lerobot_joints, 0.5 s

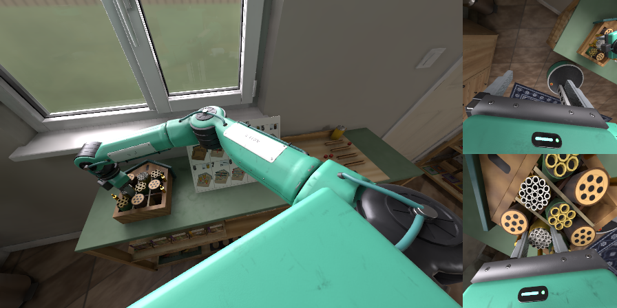R joints 83 -11 -101 60 -91 78 -52, 594 185 94, 0 0 -100, -84 -54 0, 44. L joints -12 119 23 98 119 -94 17, 491 507 442, 0 0 -100, 0 -100 0, 110. Torso joints 647. Base. Head -28 48. Camera 124 -34 656, 59 -32 -74, -48 -88 0
{"right_j1.pos": 83.5, "right_j2.pos": -10.8, "right_j3.pos": -100.8, "right_j4.pos": 60.0, "right_j5.pos": -90.8, "right_j6.pos": 78.1, "right_j7.pos": -51.5, "right_grip.pos": 40, "left_j1.pos": -12.1, "left_j2.pos": 118.7, "left_j3.pos": 22.5, "left_j4.pos": 97.6, "left_j5.pos": 118.9, "left_j6.pos": -94.0, "left_j7.pos": 17.4, "left_grip.pos": 100, "t1.pos": 646.8, "forward.pos": 0.0, "left.pos": 0.0, "turn_left.pos": 0.0, "pan.pos": -28.5, "tilt.pos": 47.8}

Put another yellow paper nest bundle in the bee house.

{"right_j1.pos": 83.3, "right_j2.pos": -10.9, "right_j3.pos": -100.8, "right_j4.pos": 59.8, "right_j5.pos": -90.8, "right_j6.pos": 78.1, "right_j7.pos": -51.6, "right_grip.pos": 54, "left_j1.pos": -12.1, "left_j2.pos": 118.7, "left_j3.pos": 22.5, "left_j4.pos": 97.5, "left_j5.pos": 118.9, "left_j6.pos": -94.0, "left_j7.pos": 17.4, "left_grip.pos": 100, "t1.pos": 646.7, "forward.pos": 0.0, "left.pos": 0.2, "turn_left.pos": 0.0, "pan.pos": -28.4, "tilt.pos": 47.8}
